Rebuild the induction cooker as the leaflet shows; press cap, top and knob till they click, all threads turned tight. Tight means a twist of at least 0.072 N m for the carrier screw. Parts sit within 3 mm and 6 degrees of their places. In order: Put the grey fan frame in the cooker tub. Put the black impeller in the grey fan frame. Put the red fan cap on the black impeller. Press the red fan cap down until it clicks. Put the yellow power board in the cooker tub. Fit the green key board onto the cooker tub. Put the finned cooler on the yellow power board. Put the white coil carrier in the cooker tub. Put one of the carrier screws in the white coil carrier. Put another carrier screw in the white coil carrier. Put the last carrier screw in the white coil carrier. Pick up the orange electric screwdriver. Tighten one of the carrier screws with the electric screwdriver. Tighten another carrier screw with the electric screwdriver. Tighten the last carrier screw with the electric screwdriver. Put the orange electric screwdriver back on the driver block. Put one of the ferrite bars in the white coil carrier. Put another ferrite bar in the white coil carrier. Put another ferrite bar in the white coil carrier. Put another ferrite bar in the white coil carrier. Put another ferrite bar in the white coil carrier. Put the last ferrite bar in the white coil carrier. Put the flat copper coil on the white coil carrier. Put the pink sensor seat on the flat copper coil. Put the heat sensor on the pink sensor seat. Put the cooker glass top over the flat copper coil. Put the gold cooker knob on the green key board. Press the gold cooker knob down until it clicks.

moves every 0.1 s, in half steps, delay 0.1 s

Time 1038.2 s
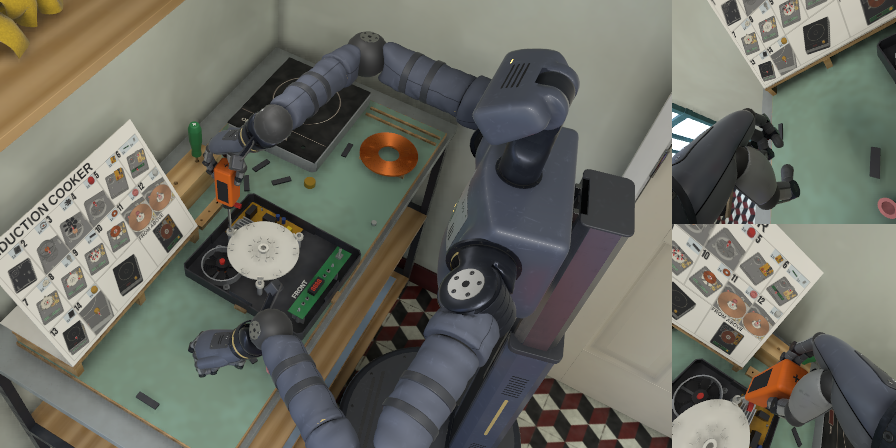C552 R468794510500600500412500548035t515520624i524570625m506572625r490543556l478542551e539751563 L472821415500600500598500481014t518474607i517433608m506456574r490460566l479461559e535762340

hold
R502510498502502500500
R502510498502504500500
hold
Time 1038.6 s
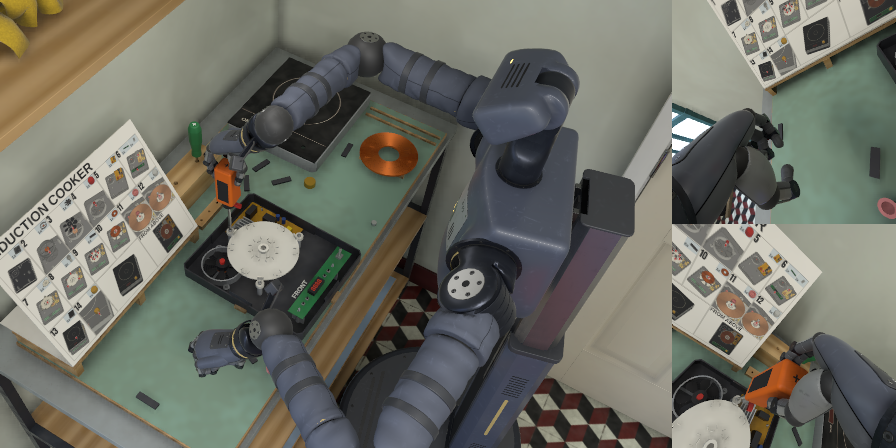C552 R468794510500600501413499549035t515520624i524570625m506572625r490543556l478542551e539751563 L472821415500600500598500481014t518474607i517433608m506456574r490460566l479461559e535762340

R498510502500502498500
R498510502500502498500
hold
R502510500500502500500
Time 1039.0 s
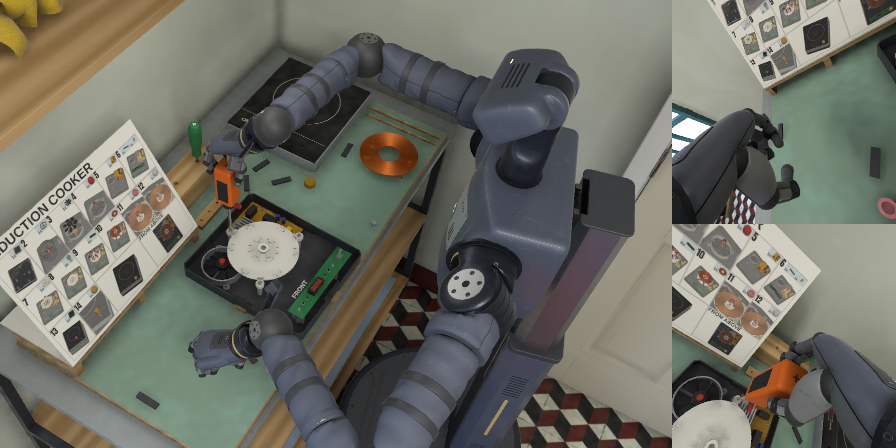C552 R468794510500600501414500550035t515520624i524570625m506572625r490543556l478542551e539751562 L472821415500600500598500481014t518474607i517433608m506456574r490460566l479461559e535762340

R502510500500504500500
R502510502
R500510502500502498500t506540485
R500510502500502498500
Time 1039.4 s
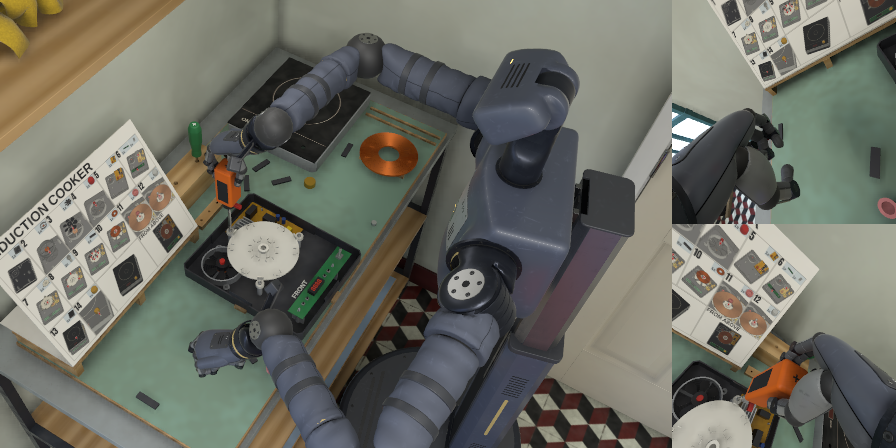C552 R468794510500600500415499552035t515520624i524570625m506572625r490543556l478542551e539751562 L472821415500600500598500481014t518474607i517433608m506456574r490460566l479461559e535762340

hold
R502512502500502500500
R502512502500504500500
hold
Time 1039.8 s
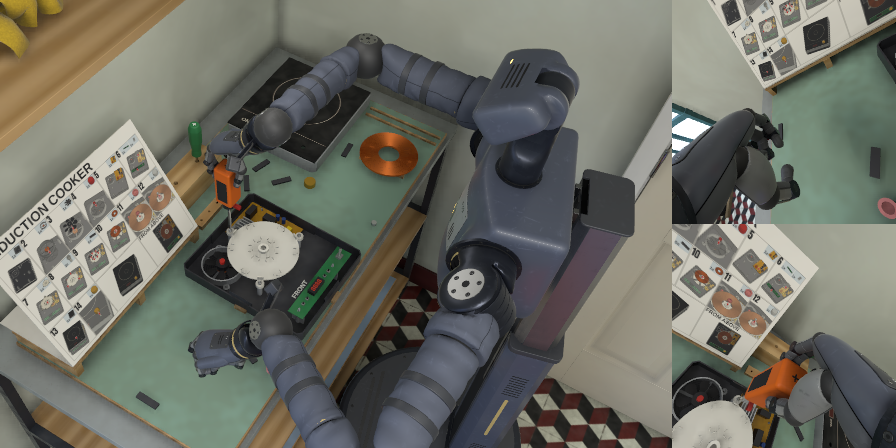C552 R468794510500600500415500553035t517520624i524570625m506571625r490543556l478542551e539751562 L472821415500600500598500481014t518474607i517433608m506456574r490460566l479461559e535762340

R498510498502502498500
R498510500502502498500t503540485m499480492
R498510502500504498500
R500510504
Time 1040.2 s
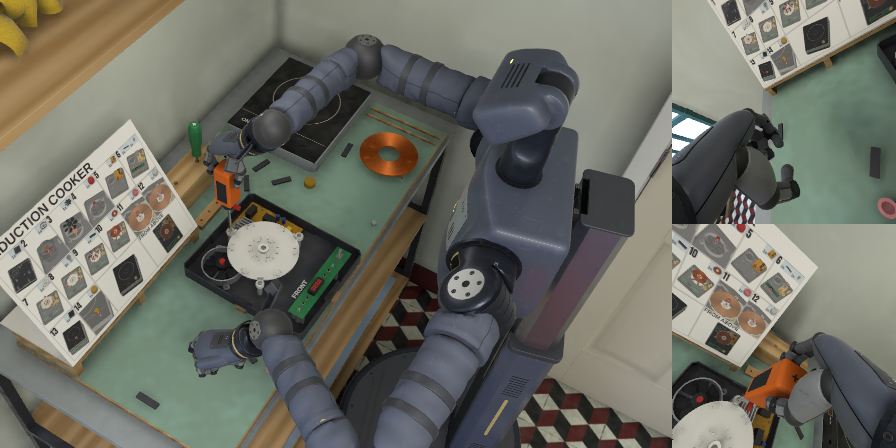C552 R468794510500600501416500555035t517520624i524570625m506571625r490543556l478542551e538751561 L472821415500600500598500481014t518474607i517433608m506456574r490460566l479461559e535762340

R502510502500502500500
R502510502500502500500
R502510502t502540485
R500510502500504498500
